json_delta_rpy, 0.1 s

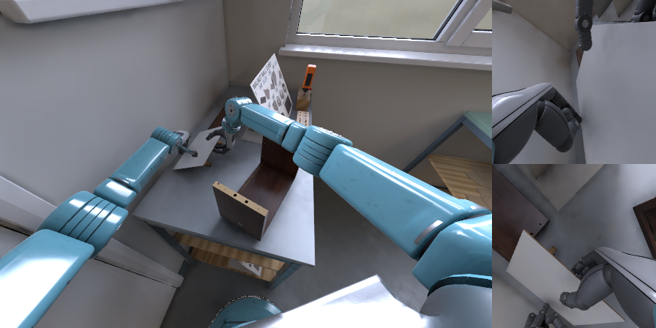R 709 -30 848, 47 77 -44, -23 -38 -90, 31, tips 15 23 124, 21 69 125, 4 69 125. L 754 92 798, 24 15 -96, -94 29 -19, 0, tips 21 -44 80, 17 -50 125, 6 -44 74. Base. Head -16 48. Camera 171 -22 1293, 64 -18 -74, -27 -96 0

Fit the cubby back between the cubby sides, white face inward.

{"right": {"grip": 0.24, "thumb": {"thumb_x": 0.1, "thumb_y": 2.0, "thumb_z": 0.0}, "index": {"index_x": 0.0, "index_y": -1.7, "index_z": 0.0}, "middle": {"middle_x": -0.5, "middle_y": -1.8, "middle_z": 0.0}}, "left": {"index": {"index_x": 0.2, "index_y": 1.0, "index_z": -0.3}}}
